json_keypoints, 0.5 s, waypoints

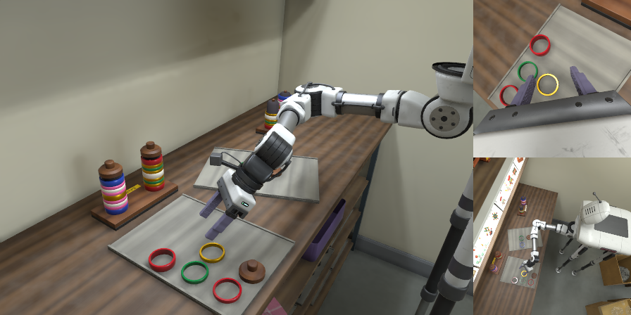R 629 448 82, 43 47 -77, 74 -68 0, 69. Base. Camera 241 943 588, 48 -74 -47, -83 -55 3
{"arm": {"points": [576.9, 391.8, 175.0, 595.8, 477.9, 82.1, 661.5, 417.7, 82.5]}, "base": [0.0, 0.0, 0.000]}

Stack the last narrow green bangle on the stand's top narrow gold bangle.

{"arm": {"points": [555.1, 468.4, 163.5, 570.1, 555.5, 70.9, 638.2, 498.1, 70.8]}, "base": [-0.4, 0.4, 0.000]}
